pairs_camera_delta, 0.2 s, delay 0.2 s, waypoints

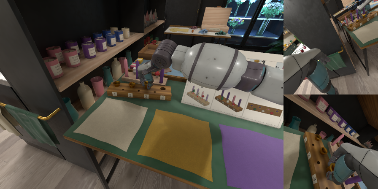R 27 -56 706, 9 70 71, -56 -56 61, 20, tips 21 37 152, 30 75 154, 5 79 154. L -582 121 325, 0 80 60, -7 60 -80, 119, tips 21 13 152, 30 -130 154, 6 -130 154. Base. Head 4 37. Camera 446, 0 -80 -60

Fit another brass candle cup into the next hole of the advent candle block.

R: position x=+0 y=+1 z=+1 grip=-15 thumb thumb_x=+0 thumb_y=+13 thumb_z=-3 index index_x=-1 index_y=-6 index_z=-1 middle middle_x=+0 middle_y=-6 middle_z=-2 | L: position x=+0 y=+0 z=+0 | base forward=+0 left=+0 turn_left=+0.0 | head pan=+0.1 tilt=+0.0
